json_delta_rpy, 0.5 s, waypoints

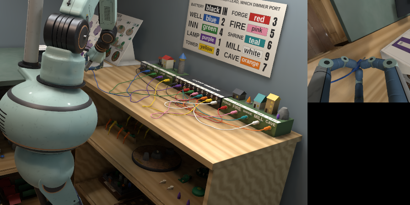R 283 483 37, -13 55 -82, 74 60 29, 11, tips 0 -14 132, 10 6 131, -12 8 132. Base. Camera -437 -1158 539, 54 77 -34, 84 -54 11

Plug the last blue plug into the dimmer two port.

{"arm": {"position": {"x": 62.8, "y": -99.4, "z": 84.6}, "rotation": {"roll": 4.2, "pitch": 4.2, "yaw": -20.6}, "grip": 0.00, "thumb": {"thumb_x": 0.0, "thumb_y": 4.4, "thumb_z": -3.0}, "index": {"index_x": -0.2, "index_y": -0.2, "index_z": -0.1}, "middle": {"middle_x": 3.3, "middle_y": -6.3, "middle_z": -3.5}}, "base": {"forward": 0.1, "left": 0.0, "turn_left": 0.0}}
